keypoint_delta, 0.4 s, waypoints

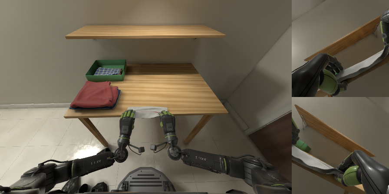R 95 522 352, -16 46 87, 0 -88 47, 0, tips 16 36 125, 22 51 126, 5 50 127, -12 48 122, -28 49 109. L -78 529 348, 16 41 90, 0 91 -41, 33, tips 15 -23 125, 21 -71 125, 4 -71 125, -12 -71 121, -28 -73 109. Base. Head 0 46. Camera 534, 0 72 70, 100 0 0

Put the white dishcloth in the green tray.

R500500500500505498500497502t502533485i498482492m500489494r500499500l500500500 L500488502500500499500509497t500500500i500500500m500500500r500500500l501500500
